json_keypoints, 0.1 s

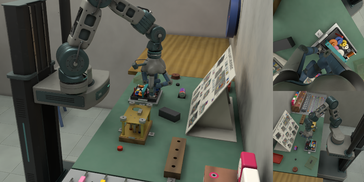R 402 47 62, 0 0 -100, -3 100 0, 11, tips 0 -14 158, -23 0 98, 0 15 158, -21 0 124. Base. Camera 650 -1205 617, -23 89 -40, 97 26 2
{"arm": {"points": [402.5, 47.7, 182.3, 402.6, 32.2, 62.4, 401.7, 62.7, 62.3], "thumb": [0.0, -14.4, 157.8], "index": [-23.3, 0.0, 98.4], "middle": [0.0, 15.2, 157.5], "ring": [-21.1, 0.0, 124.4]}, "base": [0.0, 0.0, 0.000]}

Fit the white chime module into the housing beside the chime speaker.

{"arm": {"points": [402.5, 47.7, 182.3, 402.5, 37.1, 62.3, 401.9, 57.7, 62.2], "thumb": [0.0, -9.8, 157.7], "index": [-23.4, 0.0, 98.1], "middle": [0.0, 9.3, 157.4], "ring": [-20.9, 0.0, 124.2]}}
